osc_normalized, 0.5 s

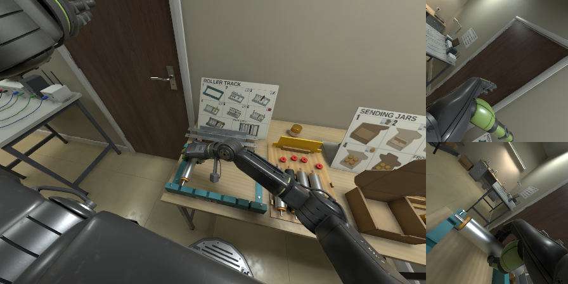R 400 237 99, 18 31 -93, -12 95 29, 33, tips 15 22 124, 24 70 126, 6 70 125, -10 42 56, -22 41 51. L 382 344 621, 99 -14 3, -14 -99 -2, 96, tips 15 12 123, 21 -106 124, 4 -106 125, -13 -107 122, -28 -104 102. Base. Head 20 48. Camera 96 31 625, 62 22 -75, 34 -94 0

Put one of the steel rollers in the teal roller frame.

[-0.035, 0.085, -0.047, 0.023, 0.057, 0.047, 0.61, 0.000, 0.000, 0.000, 0.000, 0.000, 0.000, 0.000, 0.000, 0.000, 0.000, 0.000, 0.000, 0.000, 0.000, 0.000, -0.002, -0.002, 0.001, 0.000, 0.000, 0.000, -1.00, 0.000, 0.000, 0.000, 0.000, 0.000, 0.000, 0.000, 0.000, 0.000, 0.000, 0.000, 0.000, 0.000, 0.000, 0.000, 0.000, 0.000, 0.000, 0.000, 0.000]
